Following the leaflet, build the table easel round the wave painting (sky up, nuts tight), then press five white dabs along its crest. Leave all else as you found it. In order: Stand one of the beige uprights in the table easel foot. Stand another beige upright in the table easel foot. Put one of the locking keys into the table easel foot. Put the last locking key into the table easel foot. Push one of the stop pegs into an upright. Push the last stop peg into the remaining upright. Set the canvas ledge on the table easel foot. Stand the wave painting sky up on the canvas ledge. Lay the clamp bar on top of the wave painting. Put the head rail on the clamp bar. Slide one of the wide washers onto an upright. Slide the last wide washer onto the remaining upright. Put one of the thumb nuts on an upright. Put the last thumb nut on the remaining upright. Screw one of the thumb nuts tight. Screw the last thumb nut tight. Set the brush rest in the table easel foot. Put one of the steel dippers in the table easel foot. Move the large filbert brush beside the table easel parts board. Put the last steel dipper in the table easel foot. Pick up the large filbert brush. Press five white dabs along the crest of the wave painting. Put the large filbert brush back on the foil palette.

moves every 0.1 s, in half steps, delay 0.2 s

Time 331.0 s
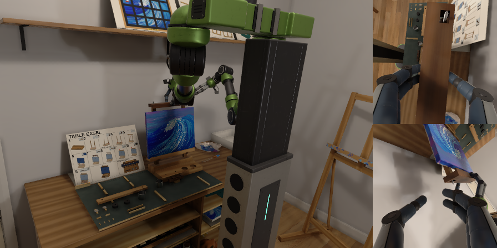C517 R522570668419558492488469406030t500475646i512523646m488523646e579586590 L480585632482593467440516578046t500531645i512468646m488468647e501555554

hold
L502510494
L501500496
hold
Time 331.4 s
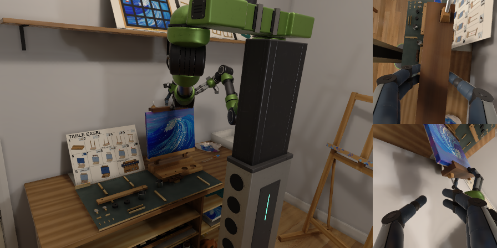C517 R522570668419558492488469406030t500475646i512523646m488523646e579586590 L480589632482593467440516578046t500531645i512468646m488468647e501557552

hold
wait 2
Lt500480495i500519495m500520495
Lt500492499i500507499m500508499
Lt500501500i500499500m500499500
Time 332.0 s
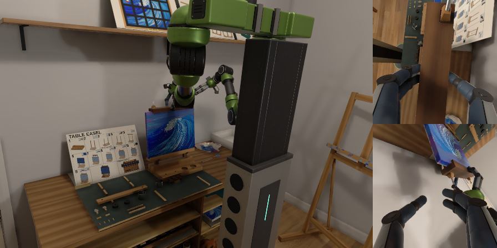C517 R522570668419558492488469406030t500475646i512523646m488523646e579586590 L480589632482593467440516578046t500531645i512468646m488468647e501557552

Lt500501500i500498500m500498500
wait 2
Lt500503500i500497500m500497500
Lt500507500i500495500m500495500
Lt500508500
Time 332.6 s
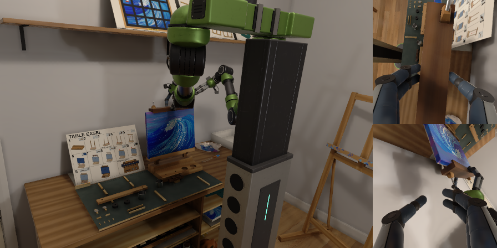C517 R522570668419558492488469406030t500475646i512523646m488523646e579586590 L480589632482593467440516578052t500534645i512465646m488465647e501557553

Lt500505500
L500496497i500499500m500499500
L498476499
L497452498
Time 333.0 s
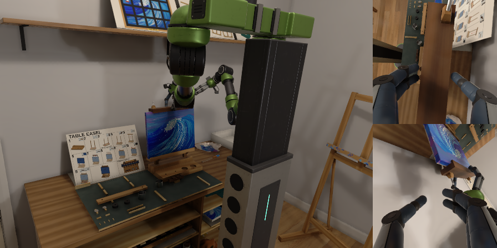C517 R522570668419558492488469406030t500475646i512523646m488523646e579586590 L480589632482593467440516578063t500541645i512461646m488461647e501557553

L501434486
L509430464
L520436435
L529446410t500497500i500502500m500502500
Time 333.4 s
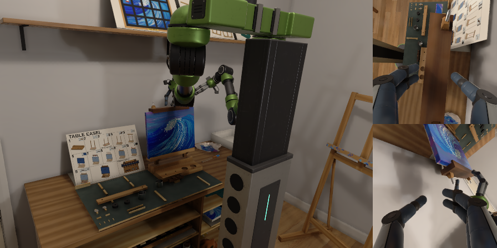C517 R522570668419558492488469406030t500475646i512523646m488523646e579586590 L480580631482593467440516578063t500541645i512461646m488461647e501556553

L524474391503500502500t500495500i500504500m500504500
L514504381508502506500t500498500i500502500m500502500
L493542378508502509500t500496500i500503500m500503500
L478572379507502508500t500488498i500509499m500509499
